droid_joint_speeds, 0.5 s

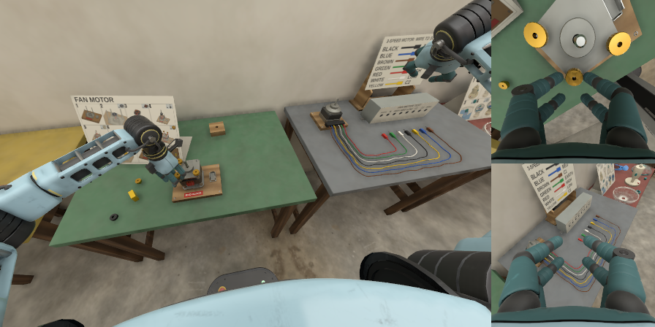R joints 102 82 -81 96 -136 86 -29, 523 -609 1239, 47 -67 -57, -82 -58 0, 28, tips 18 -22 131, 19 22 131, -19 22 131, -19 -23 131. L joints 67 44 -75 98 -106 91 -79, 487 189 940, 0 0 -100, -64 -77 0, 27, tips 19 22 131, 19 -22 131, -19 -20 130, -19 20 131. Torso joints 752. Base. Camera 127 -14 1445, 60 -10 -79, -17 -99 0

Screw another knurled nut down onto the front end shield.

[0.00, 0.00, 0.00, 0.00, 0.00, 0.00, 0.00, 0.75, 0.000, 0.000, 0.000, 0.000, 0.000, 0.000, 0.000, 0.000, 0.000, 0.000, 0.000, 0.000, -0.09, -0.09, 0.11, 0.01, -0.08, 0.07, 1.65, 0.75, 0.000, 0.000, 0.000, 0.000, 0.000, 0.000, 0.000, -0.002, 0.000, 0.000, 0.000, 0.000, 0.000, 0.000, 0.000, 0.000]
